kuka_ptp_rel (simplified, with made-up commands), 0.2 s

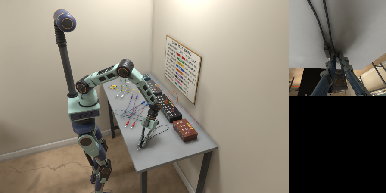R joints 38 56 12 98 -53 57 -26, 346 -342 29, -45 -35 -82, 61 -79 0, 14. Torso joints 440. Base. Camera 41 -1360 1098, 25 80 -54, 95 -30 0

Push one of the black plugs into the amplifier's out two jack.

PTP_REL {A1 2.65, A2 -6.60, A3 1.55, A4 3.62, A5 2.39, A6 -1.12, A7 -2.28}
GRIP(0.1)
